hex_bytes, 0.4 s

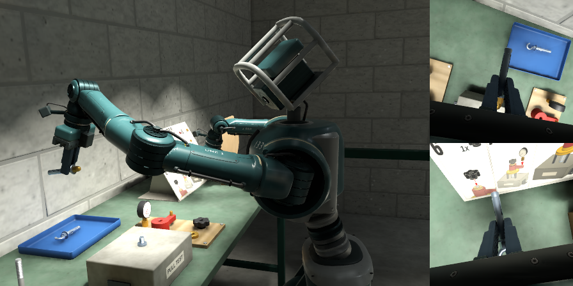R -61 401 1585, -33 93 19, 32 -8 94, 12. L -392 237 1022, -33 94 10, 26 -2 97, 11. Base. Camera 509, -1 18 98, 100 4 0

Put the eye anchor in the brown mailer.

631C3E7477BF7F27F8FF6800800800800800800FFF800800800
